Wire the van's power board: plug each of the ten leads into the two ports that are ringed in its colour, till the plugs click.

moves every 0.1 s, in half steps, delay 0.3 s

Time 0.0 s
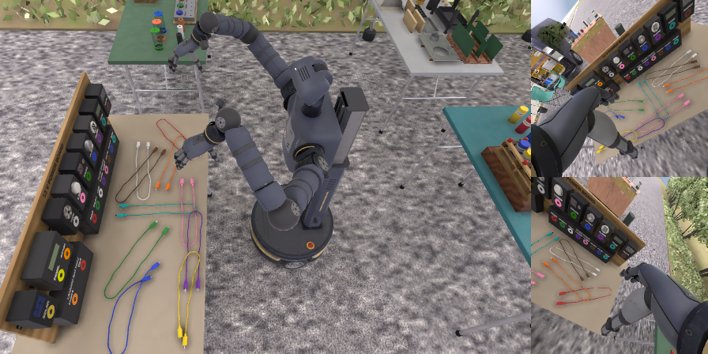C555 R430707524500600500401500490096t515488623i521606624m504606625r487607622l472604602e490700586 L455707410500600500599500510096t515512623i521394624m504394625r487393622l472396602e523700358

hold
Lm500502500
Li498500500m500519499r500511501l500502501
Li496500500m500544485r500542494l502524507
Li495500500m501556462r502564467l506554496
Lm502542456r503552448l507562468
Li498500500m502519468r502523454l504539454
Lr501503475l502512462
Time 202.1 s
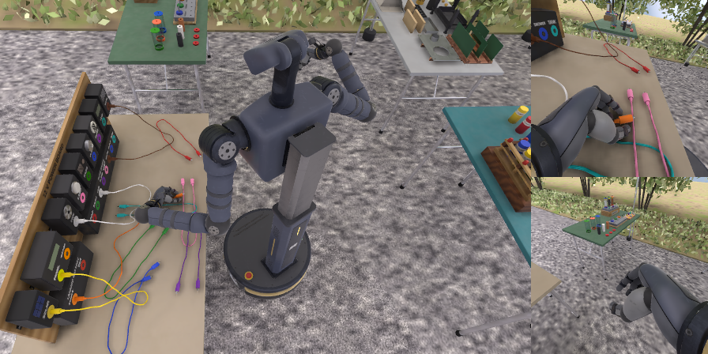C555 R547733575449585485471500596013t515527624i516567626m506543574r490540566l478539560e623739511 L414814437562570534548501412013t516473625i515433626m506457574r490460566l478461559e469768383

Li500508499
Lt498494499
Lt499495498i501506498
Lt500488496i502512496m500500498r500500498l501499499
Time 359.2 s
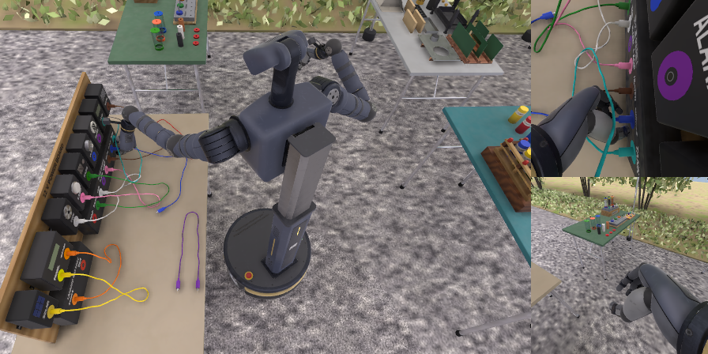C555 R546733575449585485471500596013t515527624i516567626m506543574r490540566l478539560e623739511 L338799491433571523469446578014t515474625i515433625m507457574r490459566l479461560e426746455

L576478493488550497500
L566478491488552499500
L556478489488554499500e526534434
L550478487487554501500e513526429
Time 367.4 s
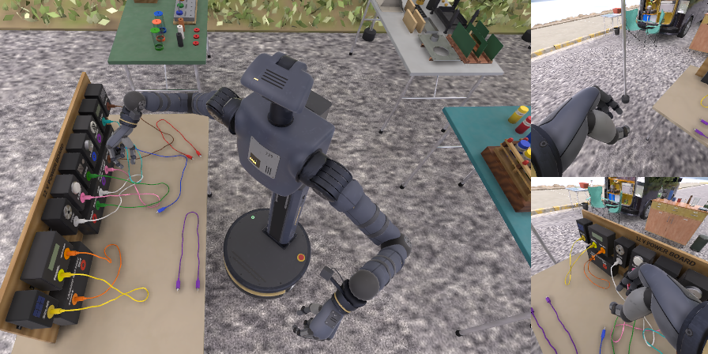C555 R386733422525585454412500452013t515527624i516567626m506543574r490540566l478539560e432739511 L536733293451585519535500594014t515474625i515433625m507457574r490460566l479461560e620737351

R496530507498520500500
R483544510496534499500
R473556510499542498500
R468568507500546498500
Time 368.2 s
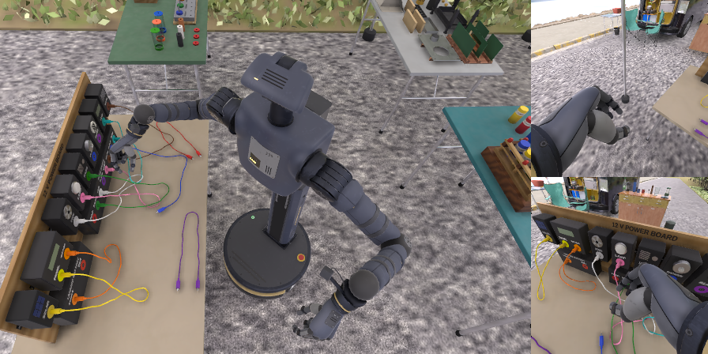C555 R381746424511584447402501480013t515527624i516567626m506543574r490540566l478539560e442747510 L536733293451585519535500594014t515474625i515433625m507457574r490460566l479461560e620737351

R522582485506544499500
R534580486504544499500
R546576488500544500500
R557572493497544503500e595538455
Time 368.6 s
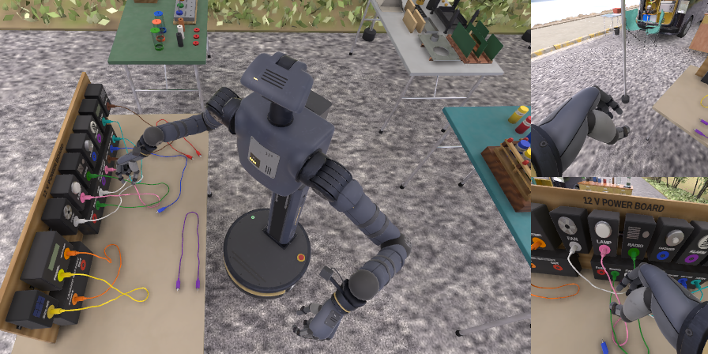C555 R379766422493586450402502518013t515527624i516567626m506543574r490540566l478539560e450757503 L536733293451585519535500594014t515474625i515433625m507457574r490460566l479461560e620737351

R567564502493542504500e606522468
R572556509490542508500e596504494
R574546516487542513500e581488515
R575536522486540515500e570480527
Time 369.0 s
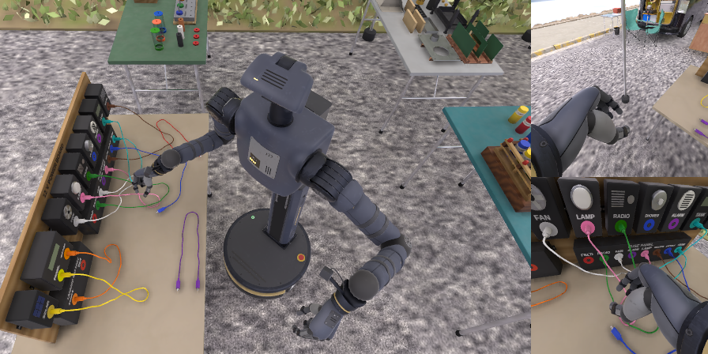C555 R389782420477585454412502548013t515527624i516567626m506543574r490540566l478539560e467767492 L536733293451585519535500594014t515474625i515433625m507457574r490460566l479461560e620737351

R571530529486538517500e559476530
R563530529485534519500e540476530
R539546517490520514500e499484529
R512562503494508507500e476494515
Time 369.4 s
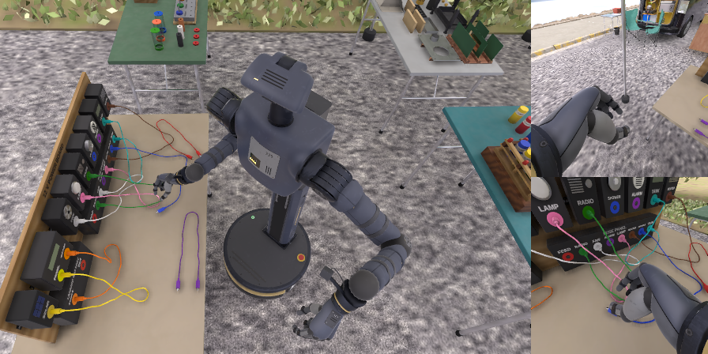C555 R402790423458579455428501569013t515527624i516567626m506543574r490540566l478539560e485765494 L536733293451585519535500594014t515474625i515433625m507457574r490460566l479461560e620737351

R493560494e480504499
R489542493500500500500e490508491
R493522494e494506492
R499510498
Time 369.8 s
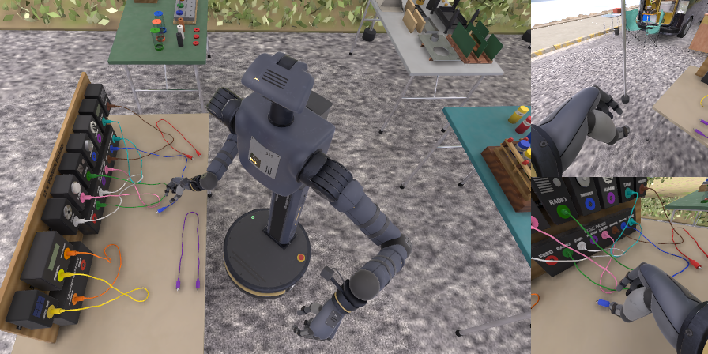C555 R411801427444571457440500580013t515527624i516567626m506543574r490540566l478539560e488762499 L536733293450585519535500594014t515474625i515433625m507457574r490460566l479461560e620737351

hold
hold
hold
R488504491
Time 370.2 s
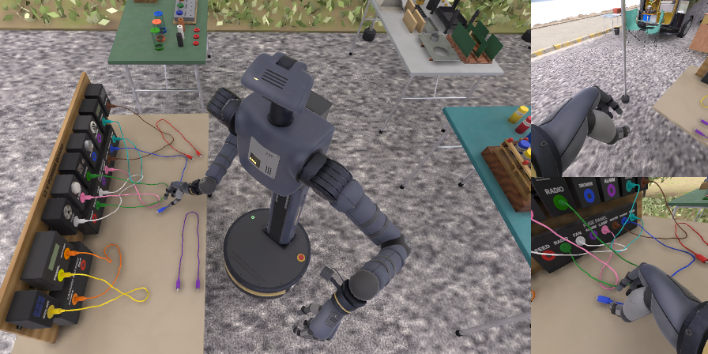C555 R409806426444571457440500580013t515527624i516567626m506543574r490540566l478539560e486763498 L536733293450585519535500594014t515474625i515433625m507457574r490460566l479461560e620737351

R477508484
R470516480
R470524480500502500500
R477530486
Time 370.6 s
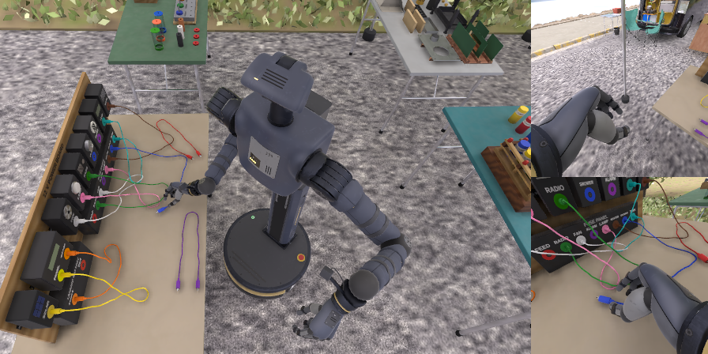C555 R408806425444571457440500580013t515527624i516567626m506543574r490540566l478539560e486763497 L536733293450585519535500594014t515474625i515433625m507457574r490460566l479461560e620737351

R488530491
R495522497
R500514500e492502500
R500506500
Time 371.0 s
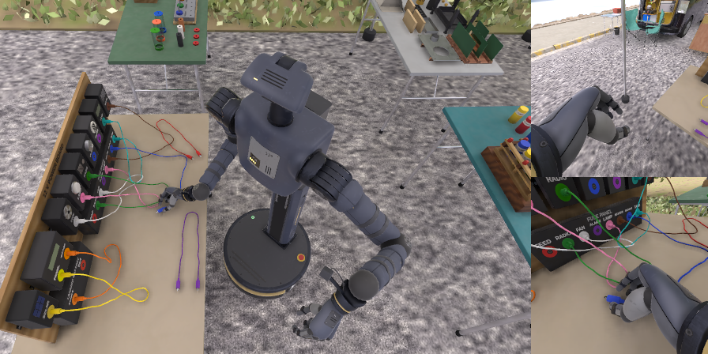C555 R402812421443571458440500580013t515527624i516567626m506543574r490540566l478539560e482767491 L535733293451585519535500594014t515474625i515433625m507457574r490460566l479461560e620737351

hold
R500502500
Rt500503501i500495500
Rt500504501i500494500
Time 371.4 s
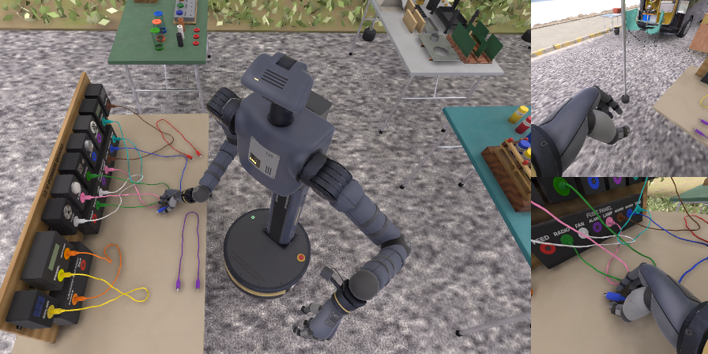C555 R402814421443571458440500580013t515527624i516567626m506543574r490540566l478539560e481767490 L536733293450585519535500594014t515474625i515433625m507457574r490460566l479461560e620737351

Rt499504500i500493499
Rt499506500i500493500
Rt498506500i500494500
Ri500495500
Rt499504498i501495498r500500499l501500499
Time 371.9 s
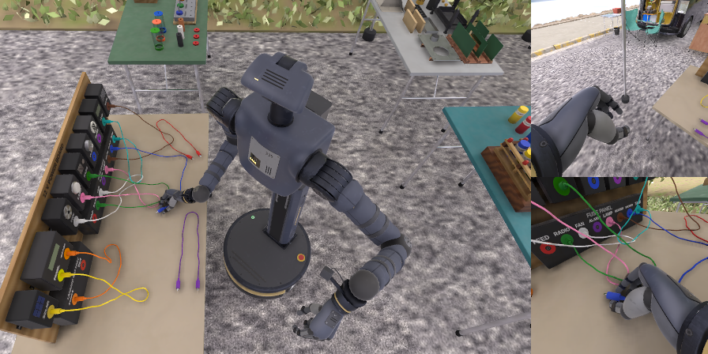C555 R402814421443571458440500580007t516530625i516561625m506543574r490540566l478539560e481767490 L536733293450585519535500594014t515474625i515433625m507457574r490460566l479461560e620737351

Rt500510496i502490496m500500497r500500497l501500498
Rt501516494i503485494l501500497
Rt500517494m500500497r500500497
Rt500517494i502485494m500500497r500500497l501500497
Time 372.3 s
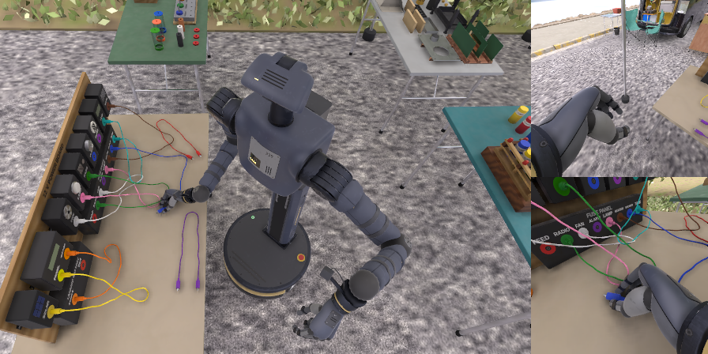C555 R402814421443571458440500580004t516532625i516558626m506543574r490540566l479539560e481767490 L536733293450585519535500594014t515474625i515433625m507457574r490460566l479461560e620737351

Rt499512496i501490496m500500497r500500497
Rt499507498i500493498m500500497r500500497l500500498
Rt500509498i502492498m500500497r500500497l500500498
Rt500511497i502490497m500500497l500500498
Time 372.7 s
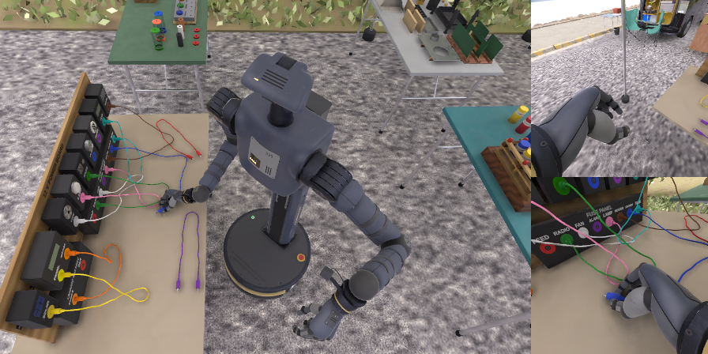C555 R402814421443571458440500580002t517533624i516558625m506544570r490540562l479539556e481767490 L536733293450585519535500594014t515474625i515433625m507457574r490460566l479461560e620737351

R500500502t500514496i502487495m500500497r500501497l500501498
R498492501t500515495i502486494m500500497l500501498
R498478501t500513496i502488495m500500497
R493452504500506500500t500509498i501493498m500501498r500501499l500501498
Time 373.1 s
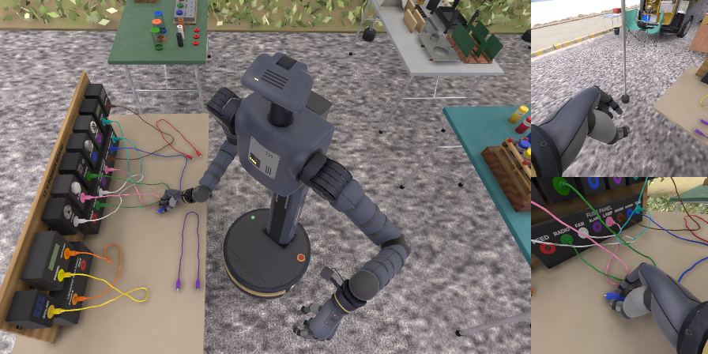C555 R402814421443571458440500580003t516533624i516558626m506544567r490540559l479540554e481767490 L536733293450585519535500594014t515474625i515433625m507457574r490460566l479461560e620737351

R487428509500512500500t501508498r500502499l500501499
R480414516500516500500e490504491
R474412525502520500500e471504493
R466416531503522503500t501509497i501490497e467508484
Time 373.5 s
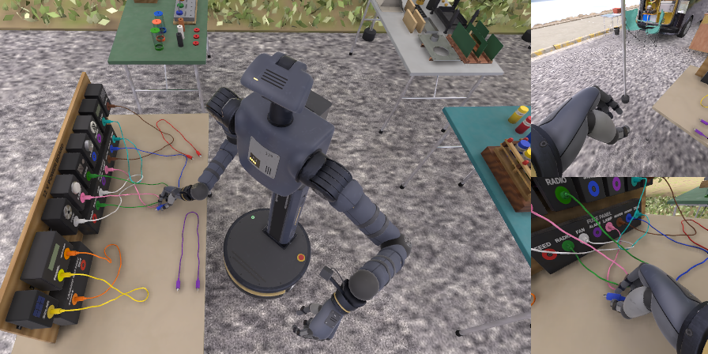C555 R401807422442571460443500582003t515533624i516558625m506544564r490541557l478541551e481767491 L536733293451585519535500594014t515474625i515433625m507457574r490460566l479461560e620737351

R463422534505524503500t501511497i502489496e471512475
R460428538507526504500t501512496i502488495e469514468
R458434539507528504500t502514496i503486495r499501499e463512465
R452440544507528504500t502516495i502485495m500500499
